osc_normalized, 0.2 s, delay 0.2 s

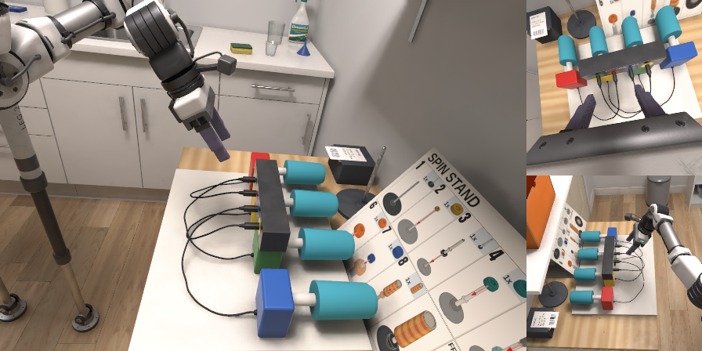R 659 36 242, 52 9 -85, 18 -98 0, 70. Camera 756 -500 553, -2 82 -57, 99 11 13

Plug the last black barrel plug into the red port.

done
